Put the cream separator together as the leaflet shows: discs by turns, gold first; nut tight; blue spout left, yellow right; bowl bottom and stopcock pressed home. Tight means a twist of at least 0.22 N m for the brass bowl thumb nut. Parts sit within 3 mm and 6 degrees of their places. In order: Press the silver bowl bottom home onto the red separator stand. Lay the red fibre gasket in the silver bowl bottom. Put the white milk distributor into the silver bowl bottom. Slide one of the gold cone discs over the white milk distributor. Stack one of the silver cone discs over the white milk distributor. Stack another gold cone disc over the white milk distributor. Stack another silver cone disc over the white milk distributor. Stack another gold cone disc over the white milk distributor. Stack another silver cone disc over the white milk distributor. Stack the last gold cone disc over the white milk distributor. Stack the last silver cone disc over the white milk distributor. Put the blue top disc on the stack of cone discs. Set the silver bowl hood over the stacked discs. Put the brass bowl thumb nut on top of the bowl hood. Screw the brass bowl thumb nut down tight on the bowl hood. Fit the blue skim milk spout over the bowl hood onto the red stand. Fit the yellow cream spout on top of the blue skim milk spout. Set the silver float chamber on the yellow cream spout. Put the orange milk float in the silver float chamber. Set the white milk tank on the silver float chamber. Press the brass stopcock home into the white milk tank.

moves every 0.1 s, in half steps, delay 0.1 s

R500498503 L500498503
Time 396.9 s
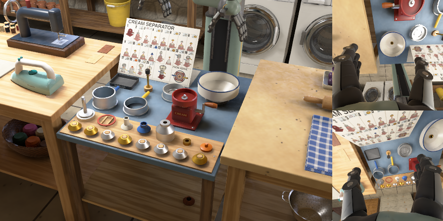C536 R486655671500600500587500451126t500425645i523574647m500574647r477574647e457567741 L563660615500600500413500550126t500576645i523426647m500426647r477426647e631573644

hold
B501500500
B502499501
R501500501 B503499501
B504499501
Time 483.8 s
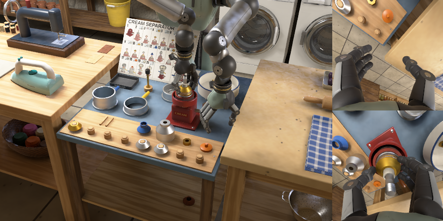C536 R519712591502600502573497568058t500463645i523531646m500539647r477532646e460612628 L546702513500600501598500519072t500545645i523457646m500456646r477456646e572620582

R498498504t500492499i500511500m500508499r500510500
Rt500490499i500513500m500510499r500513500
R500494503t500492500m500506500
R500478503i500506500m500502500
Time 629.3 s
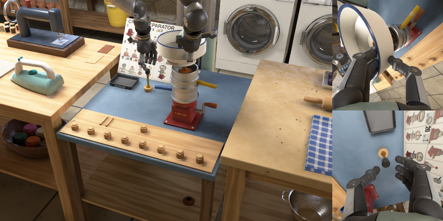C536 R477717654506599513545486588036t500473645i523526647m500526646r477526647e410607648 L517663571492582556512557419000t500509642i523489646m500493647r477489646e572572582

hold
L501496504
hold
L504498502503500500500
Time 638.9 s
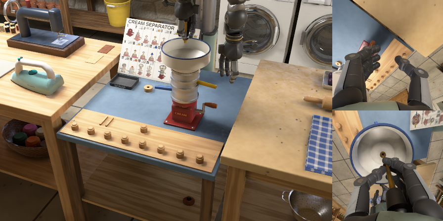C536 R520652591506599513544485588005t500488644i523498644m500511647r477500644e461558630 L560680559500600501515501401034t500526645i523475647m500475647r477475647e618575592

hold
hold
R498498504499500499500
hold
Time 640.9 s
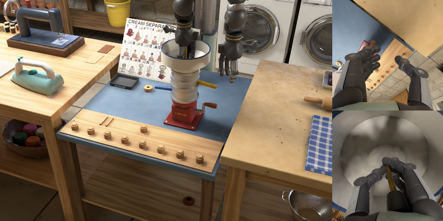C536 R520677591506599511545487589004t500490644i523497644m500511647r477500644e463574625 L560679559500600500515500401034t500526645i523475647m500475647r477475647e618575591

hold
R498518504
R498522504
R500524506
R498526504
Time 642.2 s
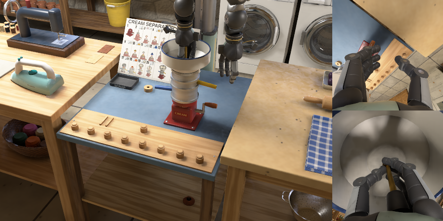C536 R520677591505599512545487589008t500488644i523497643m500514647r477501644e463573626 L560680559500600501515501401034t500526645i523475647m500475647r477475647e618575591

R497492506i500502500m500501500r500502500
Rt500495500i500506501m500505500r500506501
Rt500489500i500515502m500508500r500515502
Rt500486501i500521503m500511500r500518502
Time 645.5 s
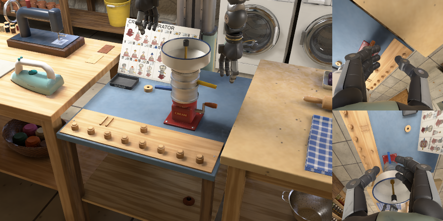C536 R480651608500600500545500589037t500472644i523526646m500526647r477526647e423552647 L560679559500600501515501401034t500526645i523475647m500475647r477475647e618575592

hold
hold
hold
hold
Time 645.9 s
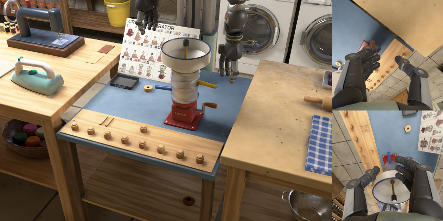C536 R480651608500600500545500589037t500472644i523526646m500526647r477526647e423552647 L560679559500600501515501401034t500526645i523475647m500475647r477475647e618575592

hold
hold
hold
hold
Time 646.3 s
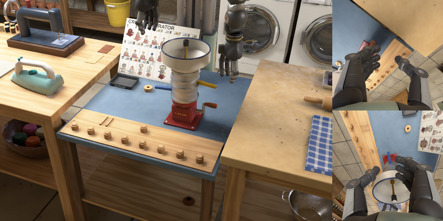C536 R480651608500600500545500589037t500472644i523526646m500526647r477526647e423552647 L560679559500600501515501401034t500526645i523475647m500475647r477475647e618575592

done
